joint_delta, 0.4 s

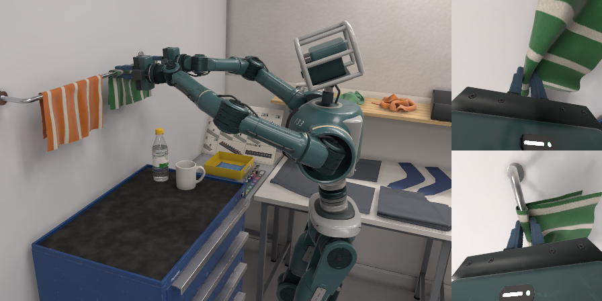R joints 119 29 -98 84 -150 73 170, 679 -190 631, 96 -28 -5, -5 2 -100, 16. L joints 113 10 -94 58 -137 35 155, 738 -9 630, 95 -29 -5, -5 1 -100, 16. Torso joints 478. Base. Camera 253 1509 973, 7 -92 -37, -100 -8 2

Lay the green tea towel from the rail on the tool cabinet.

R502502502510501508502498 L501511502522496510506498 B500500500
